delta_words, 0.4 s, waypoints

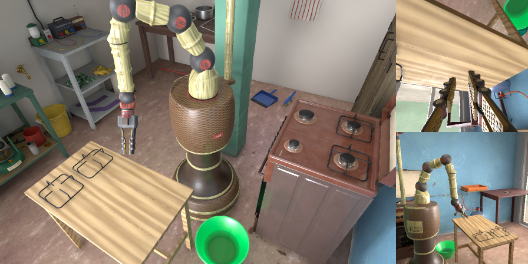R -394 869 868, -2 75 -66, 100 -1 -5, 24. Base. Camera 1658, -3 66 75, 100 4 0

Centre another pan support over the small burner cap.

R left 131 down 22 away 89 tipaway 1 cw 19 B500500500
